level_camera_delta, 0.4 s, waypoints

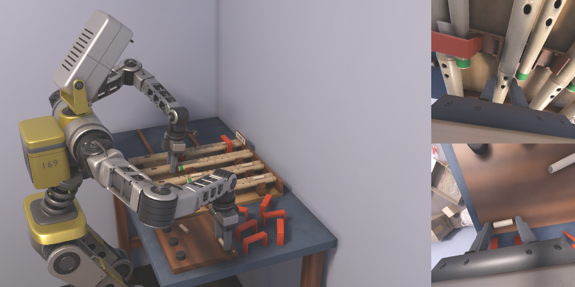R 20 949 1219, 0 100 0, -40 0 92, 52. L -168 936 1638, -16 98 -6, 37 0 -93, 29. Base. Camera 988, 0 45 89, 100 0 0

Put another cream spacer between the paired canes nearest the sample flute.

R500500500500500500481 L501498500500500500511 B500500500
